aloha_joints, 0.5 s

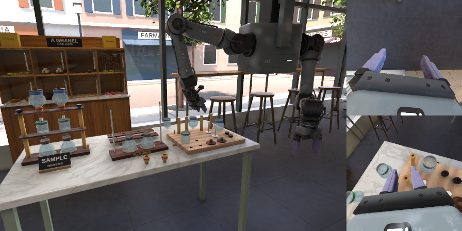R joints 4 111 -91 129 -37 19 137, -102 -377 887, -53 55 -65, 72 69 0, 36. L joints 9 -7 -40 89 0 -101 40, 389 -50 773, 0 0 -100, 0 100 0, 94. Torso joints 429. Base. Camera 1110 -818 1181, -95 20 -25, 21 98 -2
[0.151, -0.127, -0.693, 1.561, -0.002, -1.757, 0.705, 1.00, 0.070, 1.932, -1.581, 2.259, -0.642, 0.332, 2.393, 0.38, 0.429, 0.000, 0.000, 0.000]

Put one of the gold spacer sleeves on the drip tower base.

[0.151, -0.127, -0.693, 1.559, -0.002, -1.757, 0.705, 1.00, 0.063, 1.780, -1.587, 2.137, -0.625, 0.307, 2.408, 0.10, 0.429, 0.000, 0.000, 0.000]
